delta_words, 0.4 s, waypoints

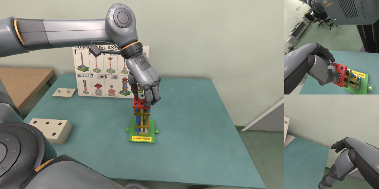R 409 133 243, -25 97 5, 22 0 98, 96, tips 17 -13 122, 29 106 123, 6 107 125, -18 107 121. L 1 302 263, 0 100 0, -68 0 73, 36, tips 21 -21 123, 26 -73 125, 6 -73 124, -13 -41 66. Base. Head 22 47. Camera 563, 0 74 68, 100 0 0

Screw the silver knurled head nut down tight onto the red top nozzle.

R right 1 up 1 near 1t500500500 L right 3 away 4 tipaway 0 open 1t497501500i500501500m500500500r500500500 B500500500 E500500
